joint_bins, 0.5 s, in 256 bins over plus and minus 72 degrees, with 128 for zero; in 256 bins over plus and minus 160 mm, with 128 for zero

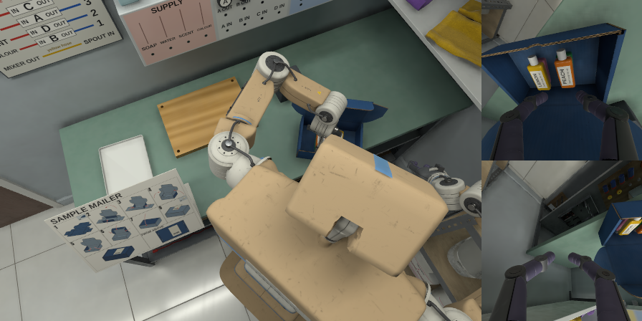R joints 73 31 -78 106 -62 -41 34, 498 -116 195, 58 29 -76, -41 91 3, 20, tips 0 -19 146, 0 18 146. L joints 83 25 -103 106 -76 -35 104, 435 206 115, 40 6 -91, -39 91 -11, 45, tips 0 31 146, 0 -30 147. Torso joints 539. Base. Camera -145 42 1173, 25 28 -93, 67 -74 -4

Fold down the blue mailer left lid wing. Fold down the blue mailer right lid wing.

128 128 128 128 128 128 128 41 128 128 128 128 128 128 128 128 128 129 128 128 129 91 128 128 128 128 128 128 128 128 128 128
